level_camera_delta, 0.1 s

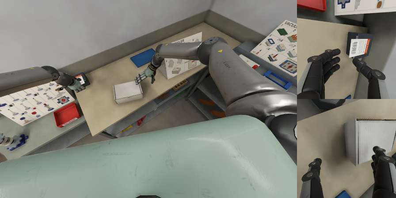R -29 671 520, -41 90 -12, -87 -43 -24, 126, tips 0 -76 145, 23 75 147, 0 74 147, -23 74 147. L -548 640 465, -29 84 45, -47 -54 70, 31, tips 0 25 145, 23 -24 147, 0 -24 147, -23 -24 146. Base. Head -11 62. Camera 771, 0 88 47, 100 0 0

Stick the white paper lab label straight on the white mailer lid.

R501501500t500500500i500499500m500500500r500499500 L502499500500500500501t500500500i500500500m500500500r500500500 B500500500
